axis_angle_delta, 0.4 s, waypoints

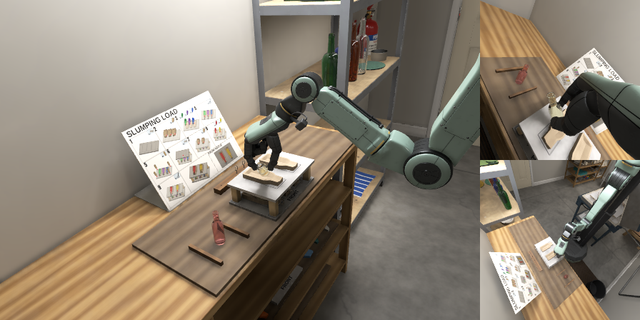R 629 38 177, 3 -3 -100, 94 34 2, 13, tips 20 34 149, 20 79 150, 8 54 76, -14 52 68. Base. Camera 218 786 697, 47 -72 -50, -86 -50 -10

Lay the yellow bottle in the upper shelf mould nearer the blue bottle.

position: 0.3 -5.4 0.6; rotation: -0.49 -0.28 0.83 28.6; gripper: 0.0; thumb: 0.1 1.3 -0.3; index: 0.2 -1.4 -0.4; middle: 0.0 -0.1 0.1; ring: 0.0 0.0 0.0
base: 0.0 0.0 0.0
